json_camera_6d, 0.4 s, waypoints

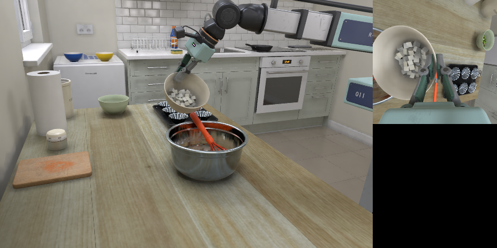R -26 -149 878, -60 69 41, -42 -70 57, 5. Camera 428, 2 -94 -35
{"arm": {"position": [-0.026, -0.149, 0.878], "rotation": [-0.682, -0.166, -0.712, -0.424, -0.704, 0.570], "gripper": 0.005}}

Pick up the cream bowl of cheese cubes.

{"arm": {"position": [-0.002, -0.124, 0.829], "rotation": [-0.626, 0.059, -0.778, -0.282, -0.947, 0.156], "gripper": 0.000}}
